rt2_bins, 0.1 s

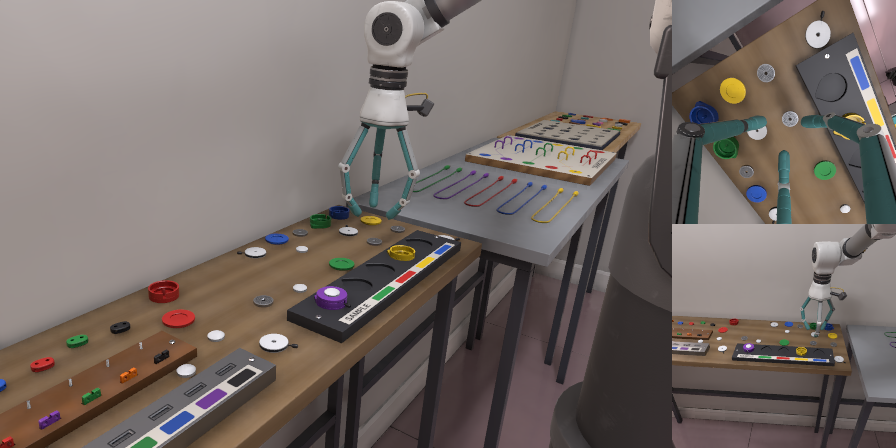R 468 -462 62, 3 0 -100, -52 85 -1, 49, tips 0 -32 199, 27 16 199, -27 15 200. Base. Camera 21 338 374, 51 -78 -35, -82 -56 6

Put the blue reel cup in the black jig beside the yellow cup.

0 142 120 128 128 128 128 183 128 128 128 128 128 128 128 128 128 128 128 128
